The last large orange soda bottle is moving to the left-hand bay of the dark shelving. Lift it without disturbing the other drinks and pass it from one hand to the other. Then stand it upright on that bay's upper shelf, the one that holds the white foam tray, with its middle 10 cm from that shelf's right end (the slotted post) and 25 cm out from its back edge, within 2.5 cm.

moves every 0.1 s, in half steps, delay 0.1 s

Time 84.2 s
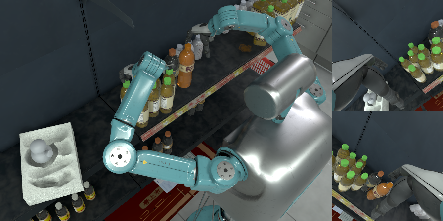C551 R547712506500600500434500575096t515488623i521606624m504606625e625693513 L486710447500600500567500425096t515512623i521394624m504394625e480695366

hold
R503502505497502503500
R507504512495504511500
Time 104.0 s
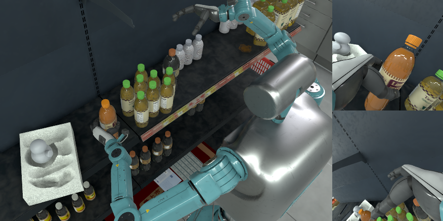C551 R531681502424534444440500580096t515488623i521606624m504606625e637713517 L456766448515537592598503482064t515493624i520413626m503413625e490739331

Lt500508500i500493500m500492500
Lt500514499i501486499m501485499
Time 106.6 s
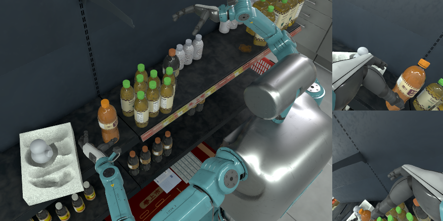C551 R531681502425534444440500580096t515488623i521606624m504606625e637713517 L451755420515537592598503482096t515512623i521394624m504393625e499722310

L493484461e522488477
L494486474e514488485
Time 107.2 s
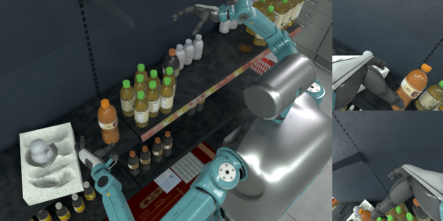C551 R531681502424534444440500580096t515488623i521606624m504606625e637713517 L450752414515537592598504483096t515512623i521394624m504393625e503720306

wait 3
L500502502
hold
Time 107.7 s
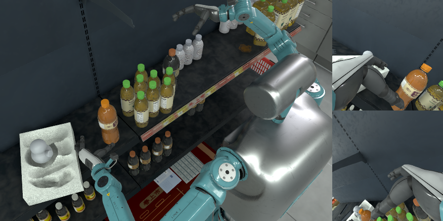C551 R531681502424534444440500580096t515488623i521606624m504606625e637713517 L450752414515537592598504483096t515512623i521394624m504393625e503720306

hold
hold
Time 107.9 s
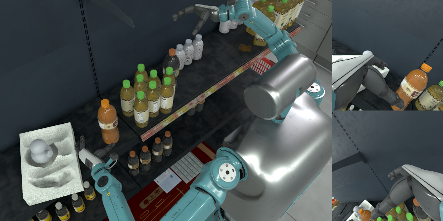C551 R531681502424534444440500580096t515488623i521606624m504606625e637713517 L450752414515537592598504483096t515512623i521394624m504393625e503720306

hold
hold
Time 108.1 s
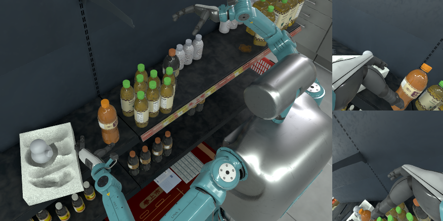C551 R531681502424534444440500580096t515488623i521606624m504606625e637713517 L450752414515537592598504483096t515512623i521394624m504393625e503720306

hold
hold
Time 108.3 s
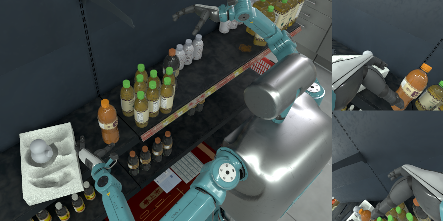C551 R531681502424534444440500580096t515488623i521606624m504606625e637713517 L450752414515537592598504483096t515512623i521394624m504393625e503720306

hold
hold
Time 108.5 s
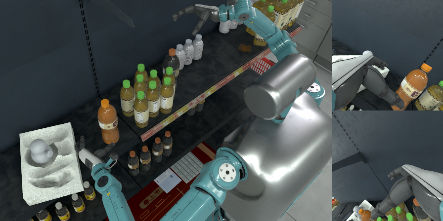C551 R531681502424534444440500580096t515488623i521606624m504606625e637713517 L450752414515537592598504483096t515512623i521394624m504393625e503720306

hold
hold
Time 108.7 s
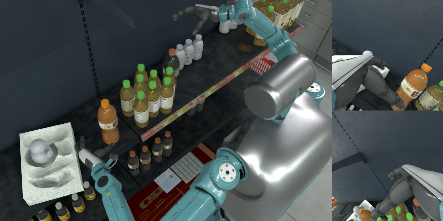C551 R531681502424534444440500580096t515488623i521606624m504606625e637713517 L450752414515537592598504483096t515512623i521394624m504393625e503720306

done
